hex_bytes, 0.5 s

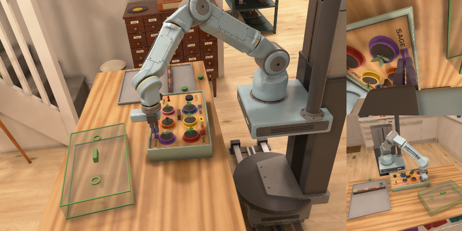R -142 674 889, 0 100 1, -100 0 1, 4. Base. Camera 760, -6 57 82, 99 11 0

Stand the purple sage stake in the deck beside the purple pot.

7FE802849800800800FFF800800800
